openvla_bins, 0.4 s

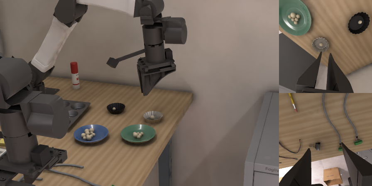R -242 193 908, 9 90 42, 41 -42 81, 75. L 14 -7 1381, 11 90 43, -26 -39 88, 19. Camera 667, -4 -91 -42

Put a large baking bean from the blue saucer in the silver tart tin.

128 128 128 128 128 128 255 126 126 128 128 127 129 64
